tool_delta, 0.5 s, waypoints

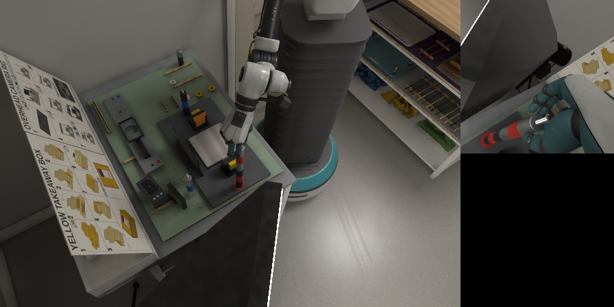R 22 875 558, 0 100 0, -46 0 -89, 27, tips 14 25 125, 24 67 125, 6 67 125, -10 43 56, -22 42 51. Base. Camera 1948, -1 85 53, 100 1 0

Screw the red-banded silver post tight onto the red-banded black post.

R500500500500500372501t501500500i500500500m500501501r500499507l500498505 B500500500
